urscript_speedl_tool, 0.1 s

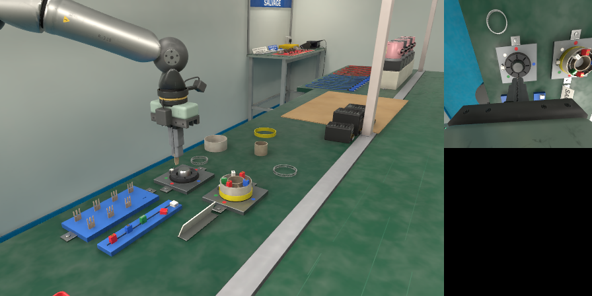R -113 301 729, 0 100 0, 82 0 -58, 1. Base. Camera 386, -1 37 93, 100 1 0

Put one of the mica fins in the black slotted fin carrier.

speedl(in_tool([0.119, 0.001, 0.072, 0.00, 0.00, 0.00]), a=5)
rq_move(254)
set_base([0.000, 0.000, 0.00])
